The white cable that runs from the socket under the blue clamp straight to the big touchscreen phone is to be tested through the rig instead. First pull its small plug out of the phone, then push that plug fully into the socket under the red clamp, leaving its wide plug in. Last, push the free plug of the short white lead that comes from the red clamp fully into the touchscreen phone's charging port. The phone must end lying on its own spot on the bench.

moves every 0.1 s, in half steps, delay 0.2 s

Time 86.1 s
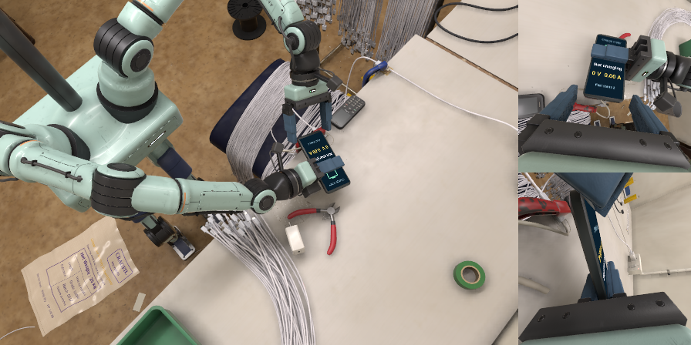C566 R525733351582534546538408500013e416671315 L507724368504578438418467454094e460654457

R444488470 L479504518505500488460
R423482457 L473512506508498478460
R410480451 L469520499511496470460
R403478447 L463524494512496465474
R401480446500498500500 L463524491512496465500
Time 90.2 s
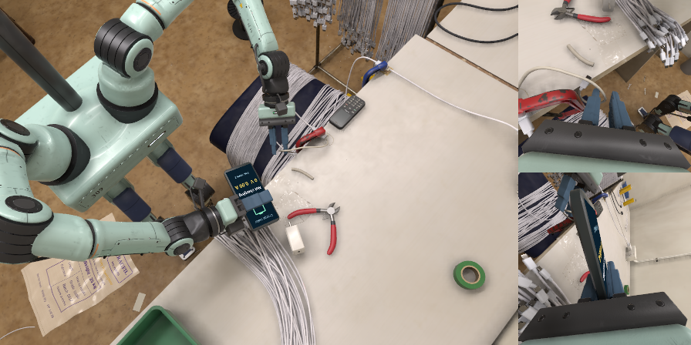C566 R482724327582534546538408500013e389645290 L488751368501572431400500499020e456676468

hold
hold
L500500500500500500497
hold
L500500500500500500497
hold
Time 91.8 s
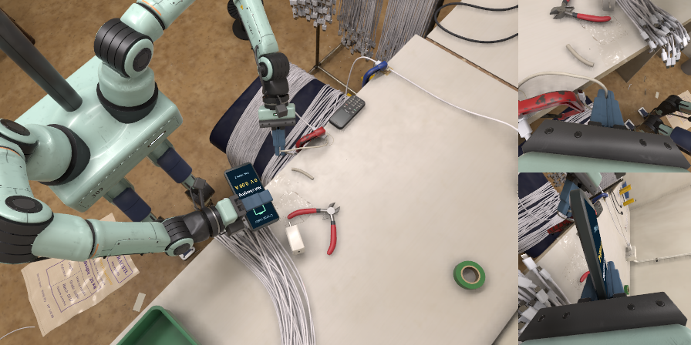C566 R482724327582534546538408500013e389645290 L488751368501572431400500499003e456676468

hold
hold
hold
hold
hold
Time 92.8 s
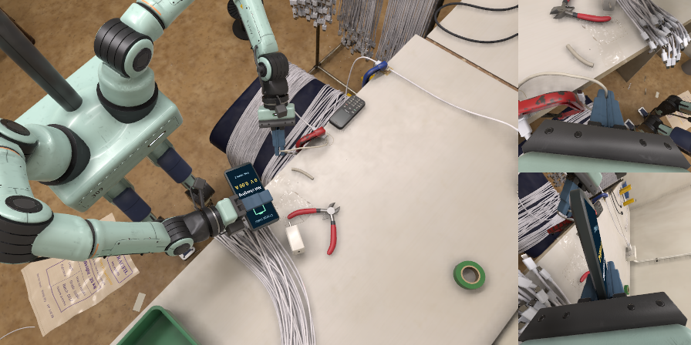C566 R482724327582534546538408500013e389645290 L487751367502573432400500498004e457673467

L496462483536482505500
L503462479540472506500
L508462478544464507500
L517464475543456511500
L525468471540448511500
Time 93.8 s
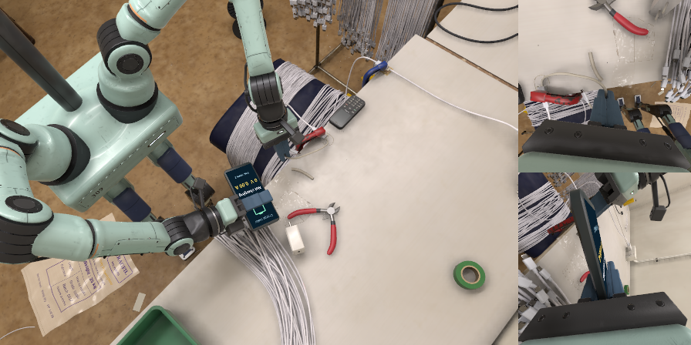C566 R482724327582534546538408500013e389645290 L492738358511597479413499450004e466635427

L547498467508432509500
L552500471502432507500
L555502474497432503500
L558506479493432502500
L561508482490432499500
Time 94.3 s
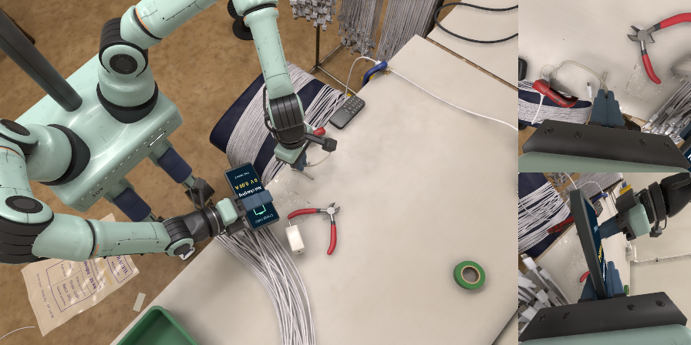C566 R482724327582534546538408500013e389645290 L503737350509599493455498411004e473642414

L563510486487432497500
L566512489486432495500
L565516496483432495500
L568518501481432497500
L566522507480436496500
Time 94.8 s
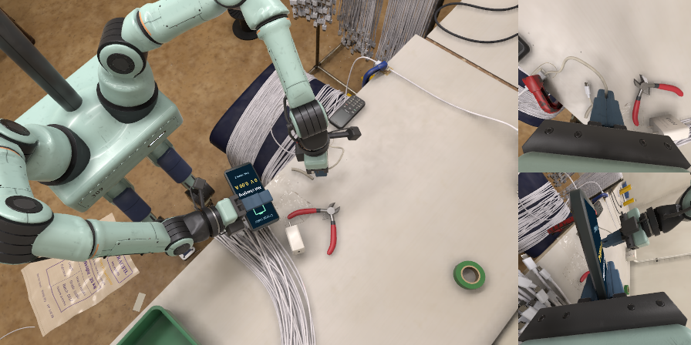C566 R482724327582534546538408500013e389645290 L515739347513599491501491400004e475646410

L565524511481440497500
L553524512484452497500
L543524511489466498500
L530522508494480498500
L522520506
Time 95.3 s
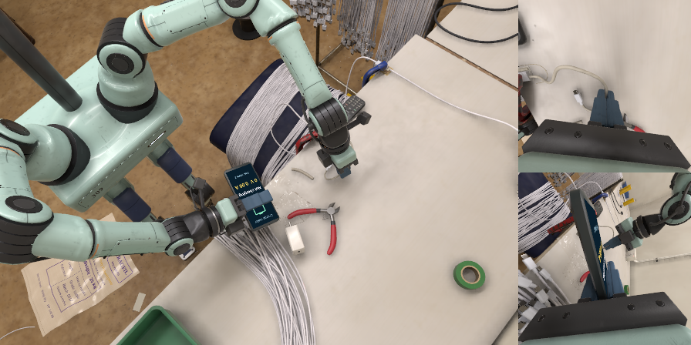C566 R482724327582534546538408500013e389645290 L530743348521597486546478414004e478651409

L513514503
L509510502
hold
L502502501498500499500
hold
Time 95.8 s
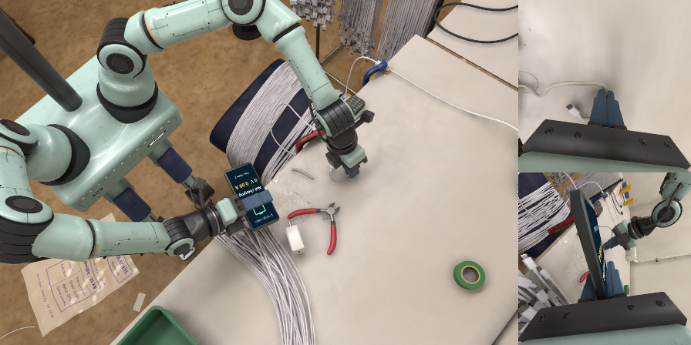C566 R482724327582534546538408500013e389645290 L534747349523596485553475419004e479655408

hold
hold
hold
L504500501500498500500
L511500502499496502500
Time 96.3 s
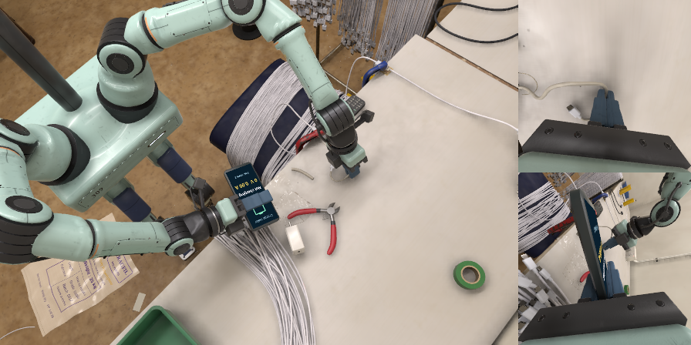C566 R482724327582534547538408500013e389645290 L535748349524596485553474419004e479655409

L520500504497494500500
L526498507496492499500
L529498507494492498500
L530498505494490498500
L530500505496490499500
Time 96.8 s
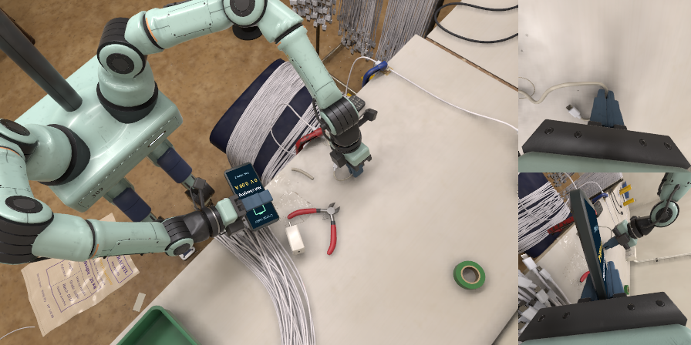C566 R482724327582534546538408500013e389645290 L538747350524596484556473422004e479657409

L530500505496490499500
L524498505496492499500
L519500503
L511500502
hold
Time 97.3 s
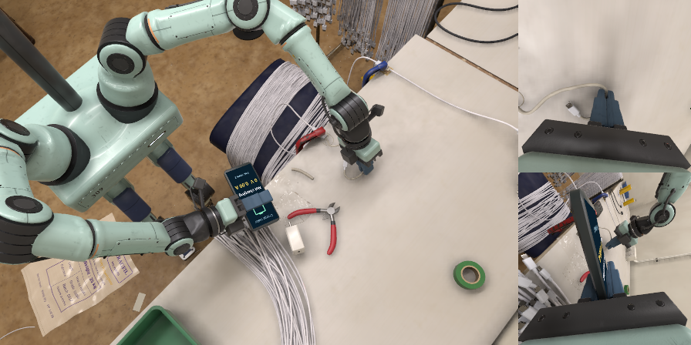C566 R482724327582534546538408500013e389645290 L544747351526595482561470427004e480659409

hold
hold
L500500500500500500520
hold
hold
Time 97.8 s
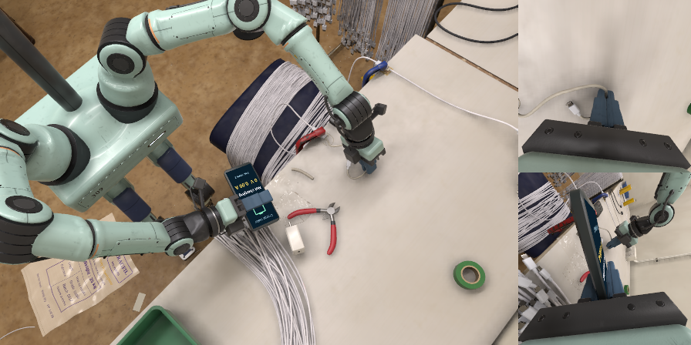C566 R482724327582534546538408500013e389645290 L546747352526595482561469427004e480660409

hold
hold
hold
L499490502500500500504
L497480503
L496462505
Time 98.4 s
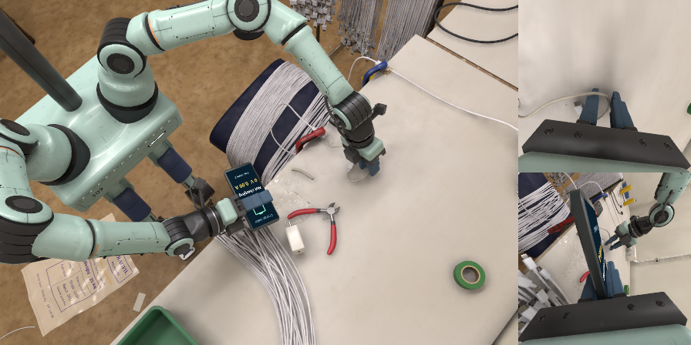C566 R482724327582534546538408500013e389645290 L546747352526595482561469427024e480660409

L492452506500498500500
L486446507507496498500e486460507
L475452505515490498500
L462466498529484494500
L449480495541476493500
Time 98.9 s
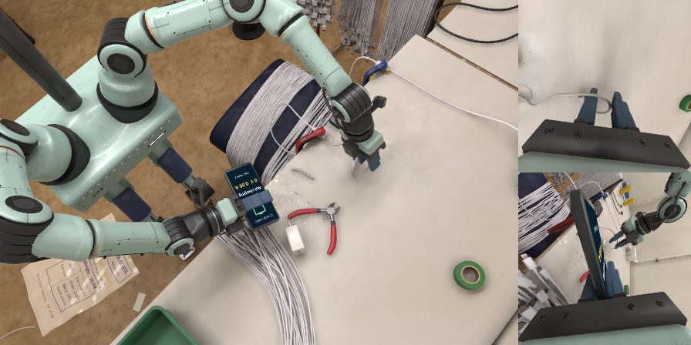C566 R482724327582534547538408500013e389645290 L544738353527595484562470428028e478652410

L437490493549472490500
L434492493555470489500
L433492495556470488500
L437492493553470488500
L447494494542476489500
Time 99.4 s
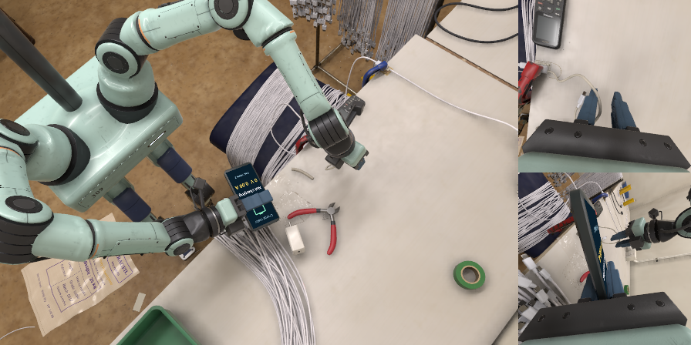C566 R482724327582534546538408500013e389645290 L533735352533593516573486433028e475646397

L463496494531484492500
L480498498517490496500
hold
L497500500
hold
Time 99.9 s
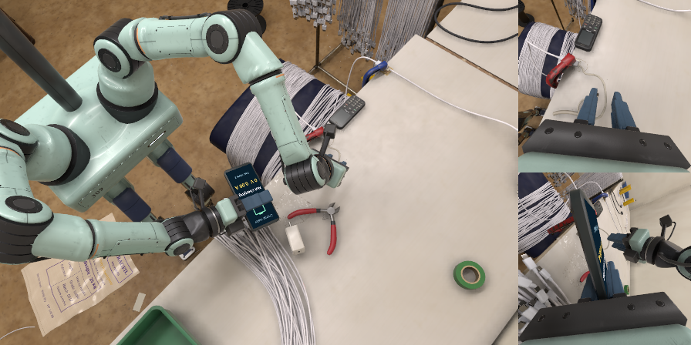C566 R482724327582534546538408500013e389645290 L523733351534581547582499443028e472650381

hold
hold
hold
hold
L499500502500508500500
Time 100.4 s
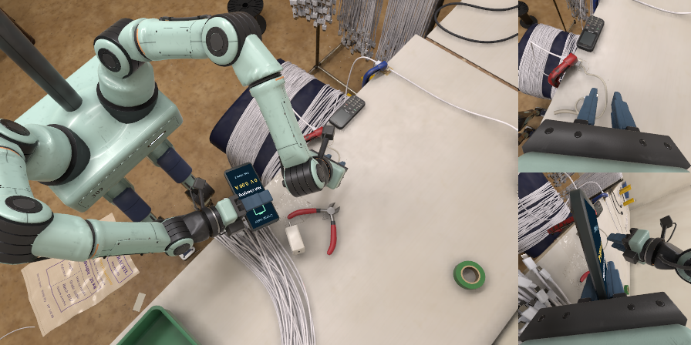C566 R482724327582534546538408500013e389645290 L522733351533581548583499444028e472650381

L497500503500516500500
L493502508501532498500
L492502509501544498500
L488502511501554498500
L488500511501560498500
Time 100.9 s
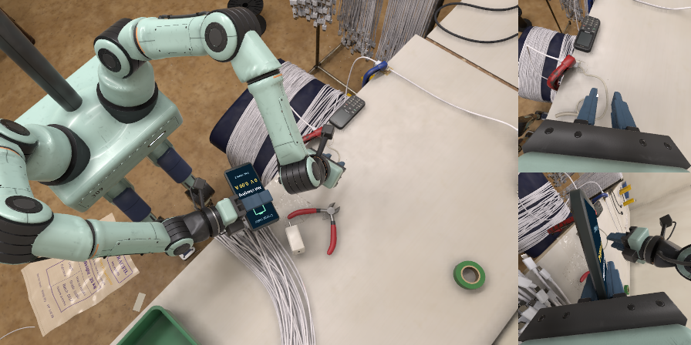C566 R482724327582534547538408500013e389645290 L522733351538581545578499437028e472648382

L485502511501562498500
L485502511501564498500
L484504510501564498500
L484502510501564498500e486464552
L481504510500562500500
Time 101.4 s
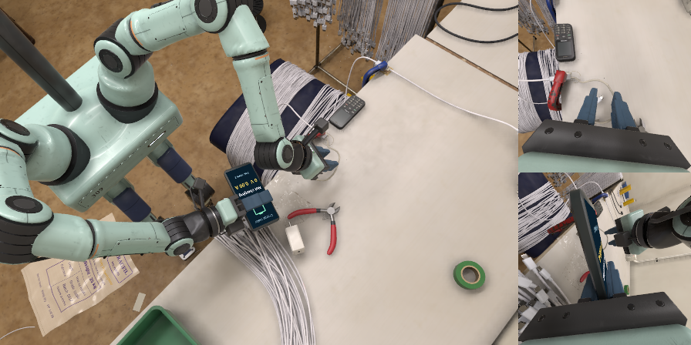C566 R482724327582534547538407500013e389645290 L519734353555580525542499409028e469637392

L481502507498562499500
L481504507498560499500
L481502507501556498500
L483502507501544498500
L489500504500530500500
